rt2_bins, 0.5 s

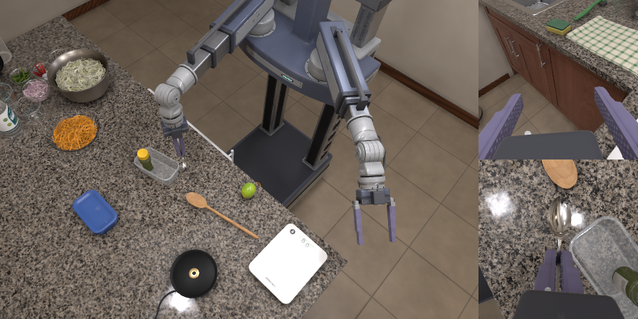R 616 5 1031, 11 22 -97, 89 -46 0, 5. L 459 658 1142, 56 66 -50, 76 -65 0, 80. Camera 962 598 2081, -38 -35 -86, -70 71 2

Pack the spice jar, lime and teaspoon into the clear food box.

0 160 94 124 109 138 213 255 128 128 128 128 128 128 0
